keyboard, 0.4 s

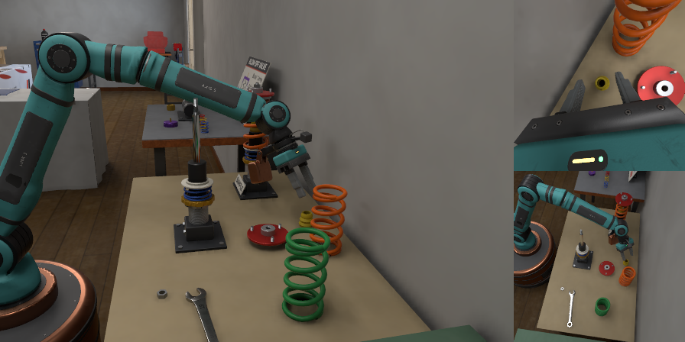R 151 417 1044, 45 84 -30, -56 0 -83, 56. Camera 529, 1 33 94, 100 -3 0

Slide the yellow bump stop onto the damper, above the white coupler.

> f12
